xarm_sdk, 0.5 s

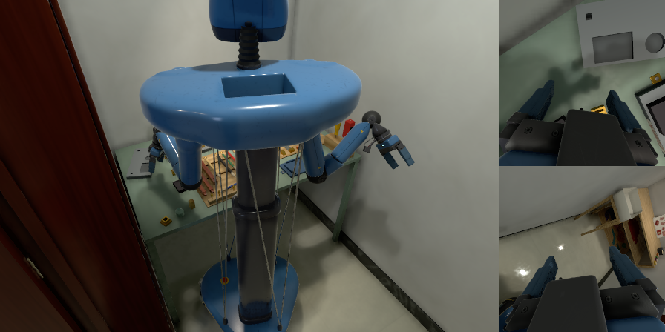R -3 -636 1091, -61 -47 -64, -71 -3 70, 94. L 424 443 893, 3 30 -95, 94 -33 -7, 94. Base. Camera -889 134 1851, 78 -11 -61, -15 -99 -1
right.set_servo_cartesian([-2.9, -636.2, 1091.1, 132.5, -18.3, -68.7])
right.set_gripper_position(850)
left.set_servo_cartesian([424.5, 442.5, 892.9, -175.6, -17.0, 69.2])
left.set_gripper_position(849)
base.move(0.0, 0.0, 0.0)

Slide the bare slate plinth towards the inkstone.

right.set_servo_cartesian([-2.7, -635.9, 1091.2, 132.5, -18.3, -68.6])
left.set_servo_cartesian([514.5, 482.1, 883.1, -177.9, -5.9, 61.5])
